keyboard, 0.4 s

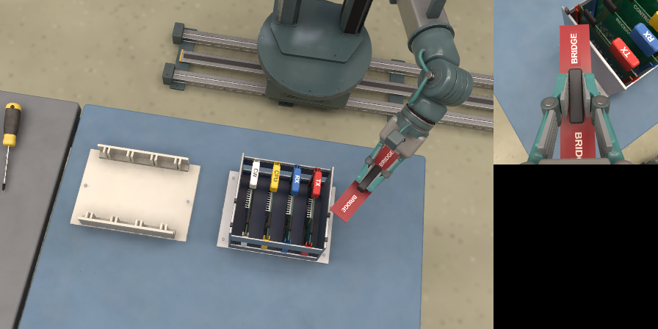R 279 1013 389, -46 72 -52, -75 0 66, 15. Base. Camera 1182, 4 92 38, 100 -4 0

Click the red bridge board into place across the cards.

> a81 r5 s32 e29 x15
